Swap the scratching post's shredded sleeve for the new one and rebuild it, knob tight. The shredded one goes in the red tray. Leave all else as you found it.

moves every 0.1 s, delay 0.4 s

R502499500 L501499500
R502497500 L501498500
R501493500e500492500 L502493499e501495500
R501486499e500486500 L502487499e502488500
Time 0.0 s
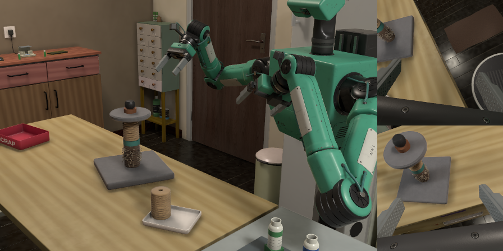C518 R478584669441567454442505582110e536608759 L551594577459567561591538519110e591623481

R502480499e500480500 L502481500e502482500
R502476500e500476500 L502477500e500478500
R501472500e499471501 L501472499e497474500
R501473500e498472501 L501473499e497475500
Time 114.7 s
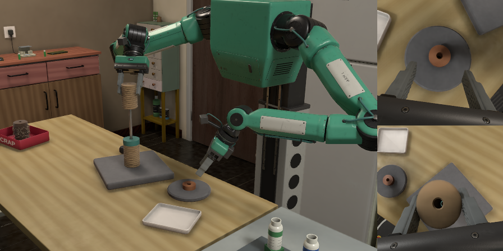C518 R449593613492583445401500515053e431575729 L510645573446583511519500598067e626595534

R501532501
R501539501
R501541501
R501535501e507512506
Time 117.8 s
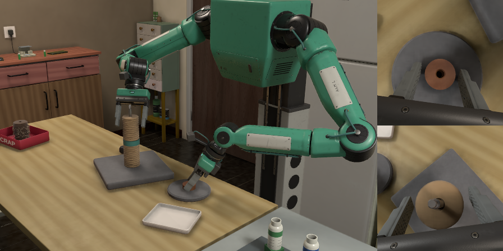C518 R449621613492583445401500515081e437587734 L500659575446583511519499598054e618606539

hold
L501499501500500500494
hold
hold
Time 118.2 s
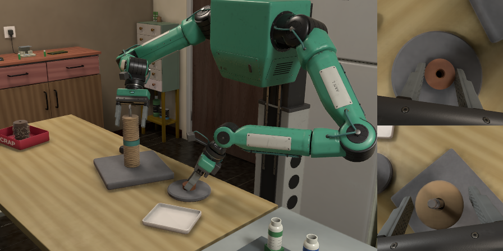C518 R449621613492583445401500515081e437587734 L500659575446583511519499598043e618606539

R502493505 L500490501
R503485510 L500479501
R503474517 L499466501
R503467521500498500500 L498456503500501501500
R502469523502493502500 L494450507500503501500
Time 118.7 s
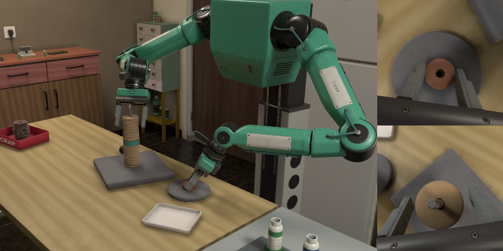C518 R449621614492583445401500515081e437586735 L501659575446583511519500598042e618606539

R500481522503488503500 L490449510500505500500e476490487
R498493518504484504500 L485448514500507500500e466492488
R497503515504483504500 L482449516500508500500e461494490
R496507513504482505500 L481450517500509500500
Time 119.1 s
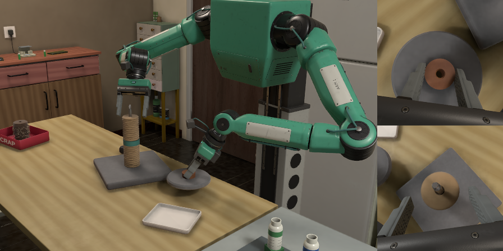C518 R450610621493583445401499512081e436580741 L500644576446583511520500598042e615602535

R496507513504482505500 L481448518500509500500
R497508513504482505500 L481448518500509501500
R497508513504482505500 L481449517500508501500
R497508513504482505500 L478452520500508500500
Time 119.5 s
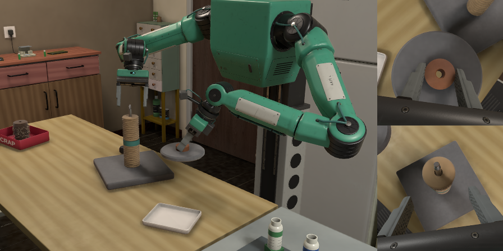C518 R449608628500586450401493489081e435575747 L493622582447583517530500595042e599599531

R497508513505482504500 L473458523500507500500
R496509513505482504500 L466469528500505501500
R496510513504482505497 L461481532500503501500
R496511514504483505500 L458491534
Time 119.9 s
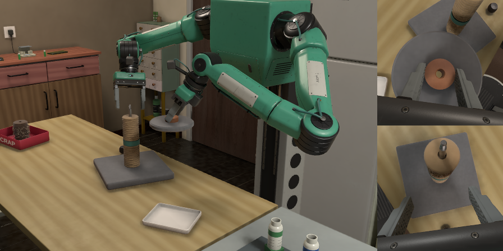C518 R447611633506590456408487462081e436572750 L484600589450583523542500591042e578594529

R497512514504482505500 L457497535
R497514513504482505500 L460502533
R497515512504482505497 L464505529
R497516512505483505500 L477510518
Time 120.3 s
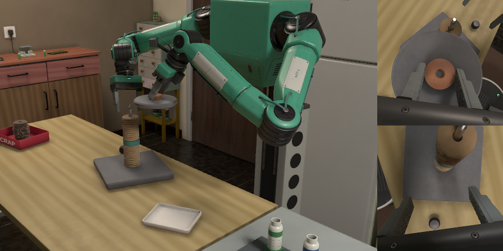C518 R445616639510593464423485438078e436571751 L468589601452583527548500588042e553590536

R497517513505483505500 L490514508
R497518512504482505500e499498499 L499511501
R496519512504482505495
R495520513504482505500
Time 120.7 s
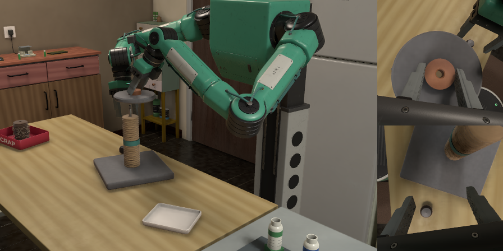C518 R443623645512596473443484419075e436571752 L451591615452584527548500588042e538590546

R495522514505482505496
R495522513505482505500
R496522512504482505497
R496522512504483505500
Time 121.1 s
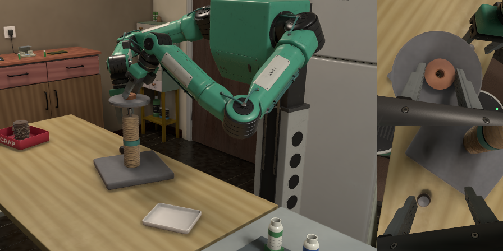C518 R441631650511598483468487406070e436571752 L450595616451583527548500588042e539591547

R496521512504483505500
R496520512504483505500
R496518511504484504497
R497514508503488503500
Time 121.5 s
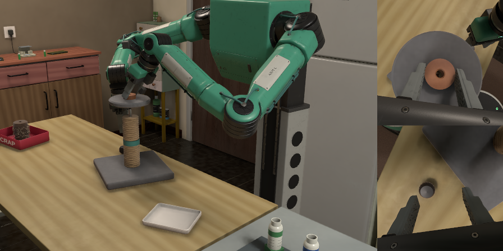C518 R438641656507599492495492400063e437573752 L449595616451583527548500588042e539591547

R498509505502492502500
R500503503
R501500501
R501499500500500501500
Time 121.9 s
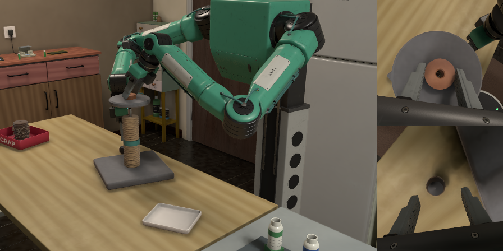C518 R436650661502600499519498402060e437574752 L449595616451583527548500588042e539591547

hold
hold
hold
hold
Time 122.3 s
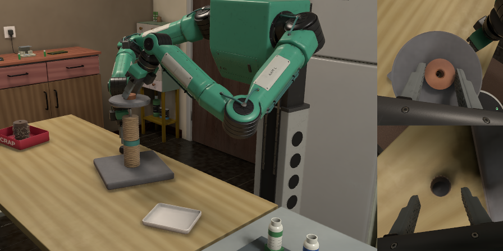C518 R435652662501600500524500403060e437574752 L450595616451583527548500588042e539591547

R502499499
L502498499
R502499499
hold
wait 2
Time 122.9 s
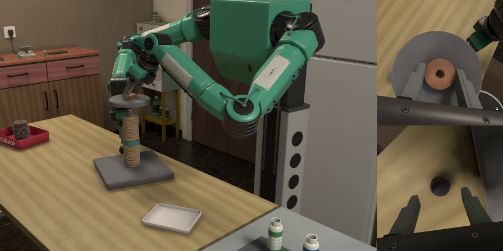C518 R435652661500600500524500403060e437574751 L450595616451583527548500588042e539591547

L502500500
L502502500
L502504499
L502504499
L502503500
L501503500
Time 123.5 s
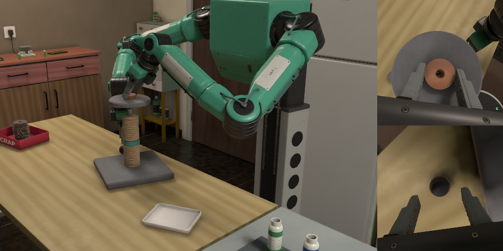C518 R435652661500600500524500403060e437574751 L450595616451583527548500588042e539592547

L501504500
L502504499
L502502499
hold
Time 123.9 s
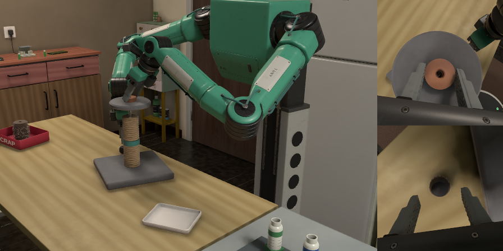C518 R435652661500600500524500403060e437574751 L450597616451583527548500588042e540593547

hold
hold
L502502500
L502505500
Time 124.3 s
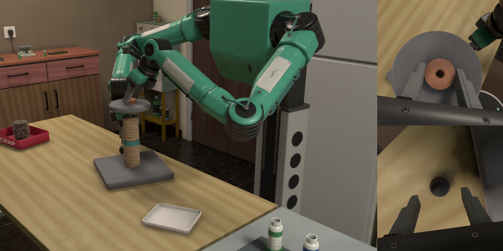C518 R435652661500600500524500403060e437574751 L450599616451583527548500588042e541593547

L502508500
L501509500
L502511500
L502511499
L502510499
L502507500
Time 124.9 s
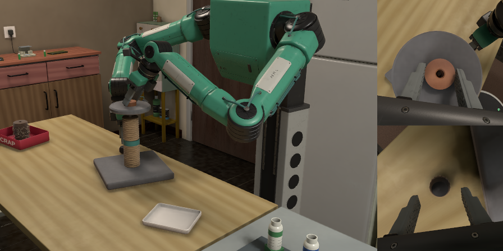C518 R435652661500600500524500403060e437574751 L450602616451583527548500588042e542595547

L502503500
hold
hold
L501499500500500500500
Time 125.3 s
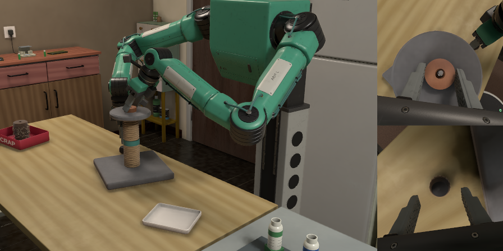C518 R435652661500600500524500403060e437574751 L450607616451583527548500588042e544597547

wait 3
R501504500500500500495 L502500500500500500525
R502511500500500500488
R502518500
R501521500500500500497
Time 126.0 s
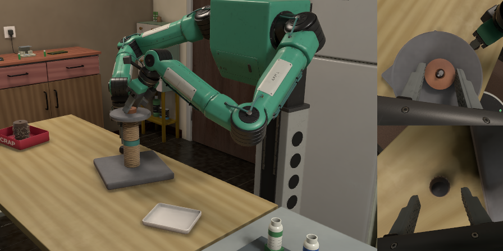C518 R435652661500600500524500403060e437574751 L450607616451583527548500588042e544597548

R502518500
R502513500
R501506500
hold
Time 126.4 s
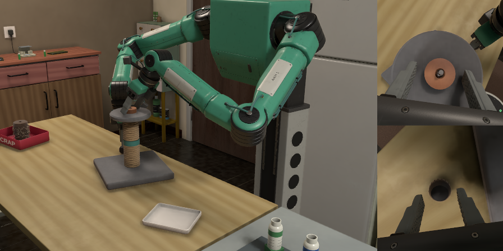C518 R435658661501600500524500403045e438577750 L450607616451583527548500588067e544597548

hold
hold
R501499500500500500494
hold
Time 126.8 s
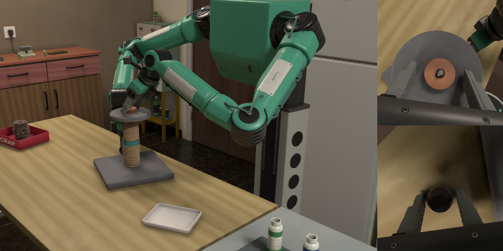C518 R436663661501600500524500403045e438579750 L450607616451583527548500588067e544597548

R501499500500500501494
hold
R502499500500500500494
hold
R501499499500500500494
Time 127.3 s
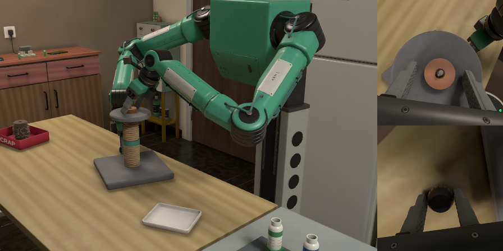C518 R435663661501600500524500403034e438579750 L450607616451583527548500588067e544597548

hold
hold
hold
R501490500500497500500 L505492497
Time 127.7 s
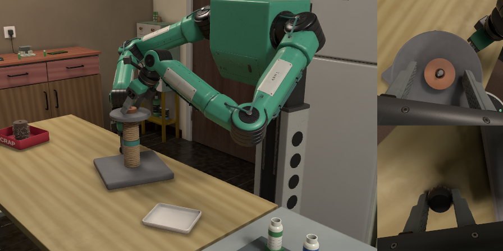C518 R436663661500600500524500403034e438579750 L450607616451583527548500588067e544597548

R501480500500492500500 L510483495
R501467500500488500500 L516472491
R502458498500484500500 L522466487
R502452497500483500500 L529469480
R503451496500483500500 L535478474
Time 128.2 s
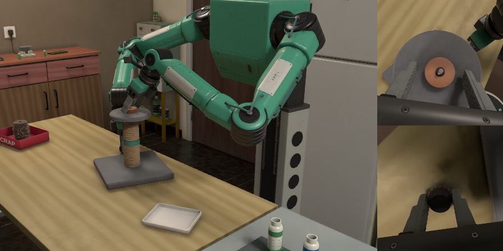C518 R435659661500600500529500404034e438577750 L451604615451583527548500588067e544596546

R503448494500483500500 L539490467
R503447493500482500500 L541499463
R503446492501482500500 L543503461
R504446492501483500500 L542502462
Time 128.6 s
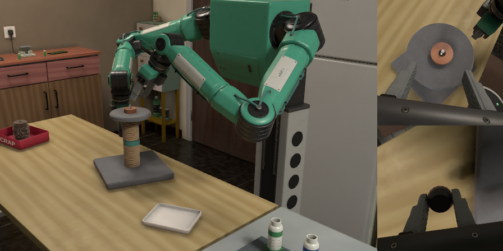C518 R436640660500600499552499414034e435569752 L463592607451583527548500588067e551591538

R504446492500483500500e492478490 L540502464
R504447491500483500500 L537503467
R506451483500483500500 L529502475
R508457473500483500500 L519501483
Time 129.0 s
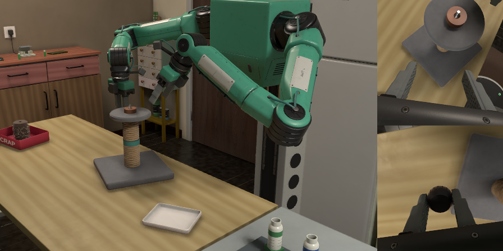C518 R437617657500600500572500431034e433561750 L480592591451583527548500588067e574590527

R511472462500483500500 L509500492
R514486454500483500500
R516496449500482500500
R517500449500482500500
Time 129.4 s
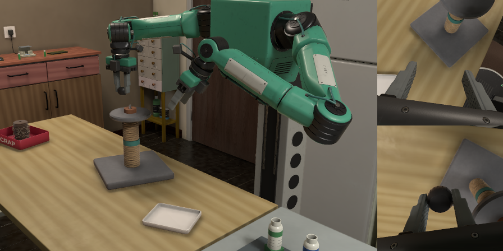C518 R439596650500600500588500452034e429553741 L493593579451583527548500588067e593586523

R517503452499483500500
R515505459499484500500 L501499501
R510511473499486500500
R504514488499490500500
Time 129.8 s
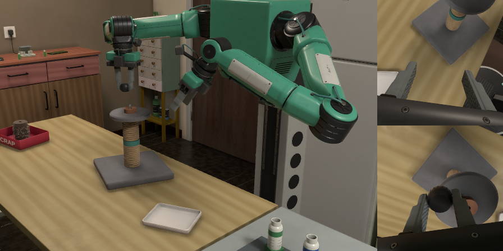C518 R446593628501600501597500476034e425553717 L493593579451583527548500588067e594586523

R501510498499495500500
hold
hold
hold
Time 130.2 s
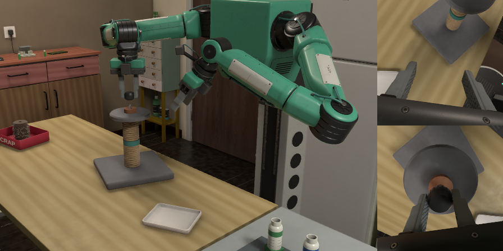C518 R450597615500600501600500497034e426555704 L493593578451583527548500588067e594586523

hold
hold
R500499502 L500500502
R500499503
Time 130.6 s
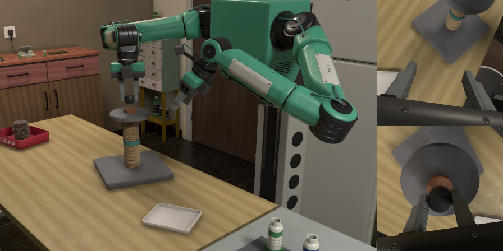C518 R450598615500600500600500498034e426555704 L493593579451583527548500588067e594586523

L500499502
hold
hold
hold
R500500501
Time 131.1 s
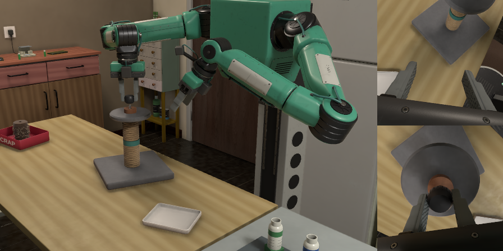C518 R450598616500600500600500498034e426555705 L493593579451583527548500588067e594586523

R500502501
R501504500
R501504500
R501503501
R501503501
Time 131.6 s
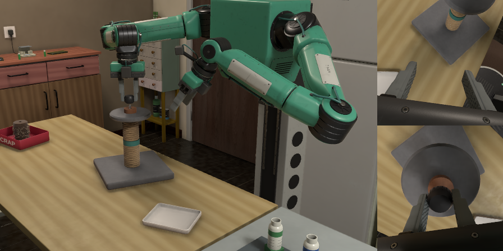C518 R450599616501600500600500498034e426556705 L493593579451583527548500588067e594586523

R501503501
R500503501
R500504501
R500503501
